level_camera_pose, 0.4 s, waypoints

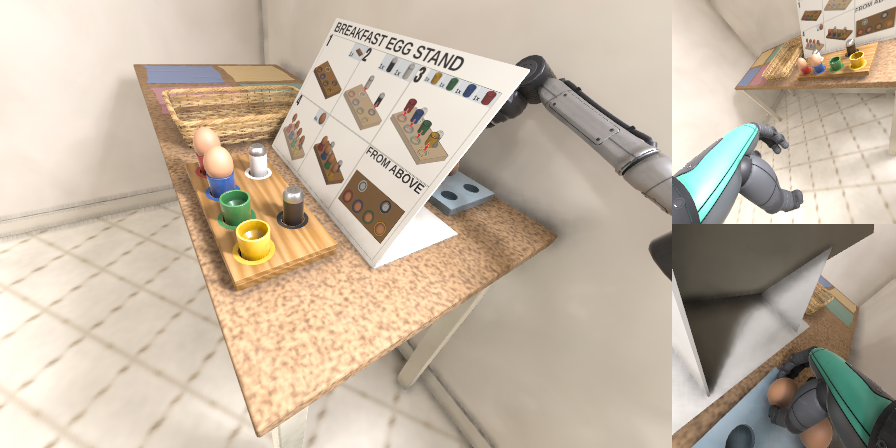R 226 265 518, -6 99 -9, -77 1 64, 38, tips 15 19 124, 24 71 125, 6 74 125, -9 40 60, -21 40 55. L -420 117 21, 1 100 1, -5 1 -100, 62, tips 15 -8 124, 24 -85 126, 6 -85 125, -10 -41 66, -22 -39 59. Base. Head -18 20. Camera 1105, 7 65 76, 99 -11 0
R557566380494599491423501564038t500500500i500500500m500500500r500500500l500500500 L395529255501600501495501400062t500500500i500500500m500500500r500500500l500500500 B500500500 E500500

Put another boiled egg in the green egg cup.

R557563380494599491423501564023t501505499i499497500m500497499r499502498l500501499
